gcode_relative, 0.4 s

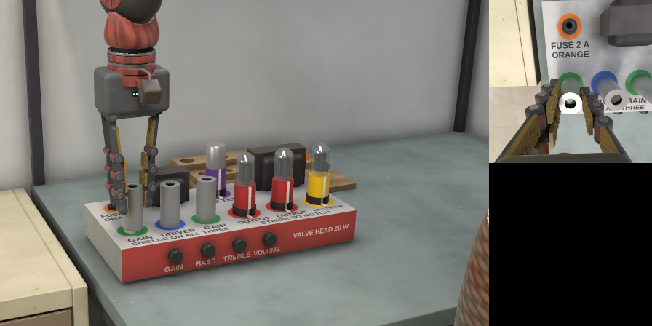R 582 343 110, 0 0 -100, -1 -100 0, 26. Base. Camera -405 690 505, 84 -44 -32, -46 -89 3

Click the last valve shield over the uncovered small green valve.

G91 G1 X-1.9 Y-1.4 Z-11.8 A0.0 B0.0 C0.0 S17.2
